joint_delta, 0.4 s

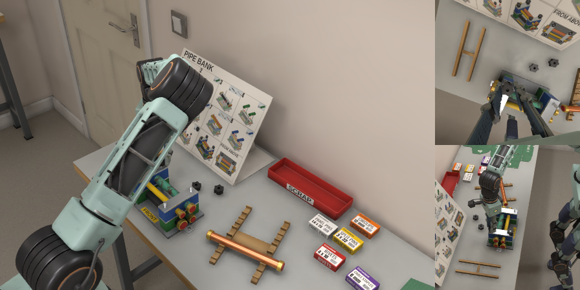R joints 4 54 55 89 -48 63 -147, 502 286 127, 0 0 -100, 51 -86 0, 30. Torso joints 426. Base. Camera -140 -493 974, 59 51 -63, 66 -75 0

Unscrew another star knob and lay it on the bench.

R520522540498469523348471 B500500500
